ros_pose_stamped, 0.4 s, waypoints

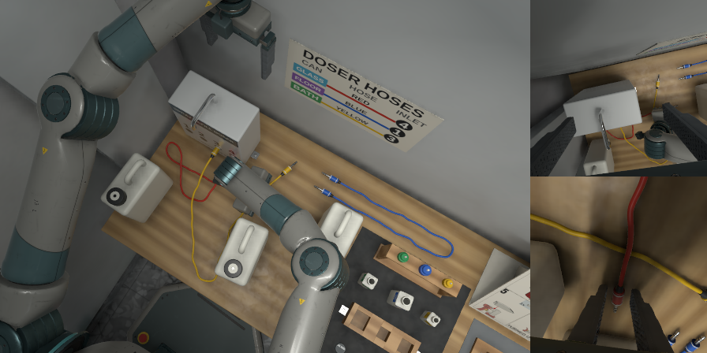R 592 29 818, 8 -47 -88, 99 16 0, 34. L 753 241 1263, 0 0 -100, 0 -100 0, 128. Camera 422 -56 2000, 20 13 -97, 57 -82 0
right_pose: {position: {x: 0.5917, y: 0.0290, z: 0.8176}, orientation: {x: 0.626, y: 0.739, z: -0.160, w: 0.187}}
right_gripper: {position: 0.0342}
left_pose: {position: {x: 0.7531, y: 0.2414, z: 1.2629}, orientation: {x: 1.000, y: 0.001, z: -0.001, w: 0.001}}
left_gripper: {position: 0.1280}

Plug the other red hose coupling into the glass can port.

right_pose: {position: {x: 0.5910, y: 0.0287, z: 0.8176}, orientation: {x: 0.627, y: 0.739, z: -0.157, w: 0.188}}
right_gripper: {position: 0.0002}
left_pose: {position: {x: 0.7531, y: 0.2412, z: 1.2629}, orientation: {x: 1.000, y: 0.001, z: -0.001, w: 0.000}}
